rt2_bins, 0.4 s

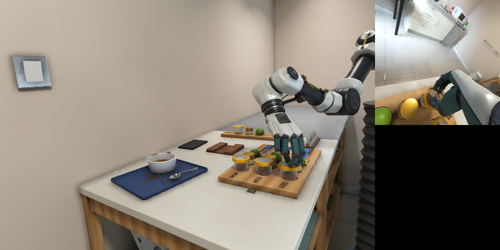R 600 -49 72, 1 2 -100, 26 97 2, 15, tips 16 35 122, 24 65 124, 6 64 124, -10 41 65, -21 40 58. Base. Camera 1100 432 316, -37 -91 -18, -92 39 -7

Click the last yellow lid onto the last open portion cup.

0 128 128 128 128 128 128 187 128 128 128 128 128 128 128 128 128 128 128 128 128 128 128 128 128 128
